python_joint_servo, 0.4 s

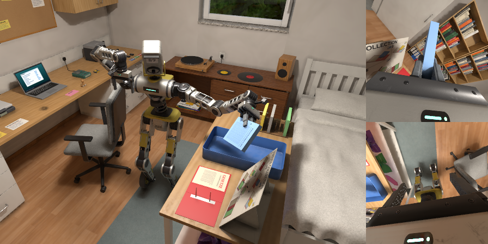R joints 151 23 -109 91 -35 99 -117, 333 -74 429, 0 0 -100, 0 -100 0, 110. L joints 73 66 1 51 68 -71 5, 506 693 448, 96 8 -25, 23 -75 62, 20. Torso joints 401. Base. Camera 1557 713 1138, -79 -26 -56, -32 95 1
right.servo_j([2.634, 0.396, -1.900, 1.582, -0.613, 1.724, -2.049])
right.gripper.move(0.110)
left.servo_j([1.280, 1.154, 0.011, 0.895, 1.184, -1.242, 0.092])
left.gripper.move(0.020)
torso.move(0.401)
base.move(0.000, 0.000, 0.000)

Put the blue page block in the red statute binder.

right.servo_j([2.635, 0.399, -1.900, 1.585, -0.613, 1.723, -2.049])
left.servo_j([0.932, 1.025, 0.144, 1.094, 1.073, -0.915, 0.453])
left.gripper.move(0.000)
